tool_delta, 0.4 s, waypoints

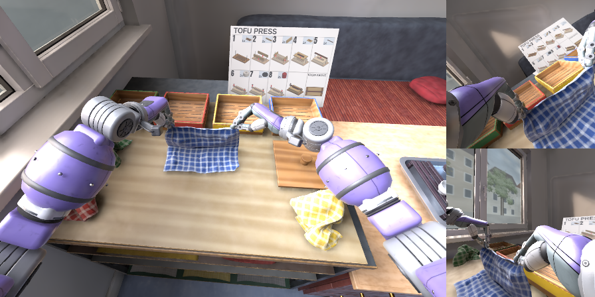R 39 402 423, -78 62 9, -33 -53 78, 0, tips 13 51 121, 22 51 126, 2 52 128, -12 47 122. L -164 402 432, 12 95 28, -15 30 -94, 0, tips 15 -45 123, 23 -51 126, 4 -46 125, -13 -47 122. Base. Head 0 50. Camera 540, 0 77 64, 100 0 0

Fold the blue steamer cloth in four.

R471530505494505519500t507532479i496473486m503482489r500501500 L493461514489506498500t507462475i494528485m502512492r500500500 E500500
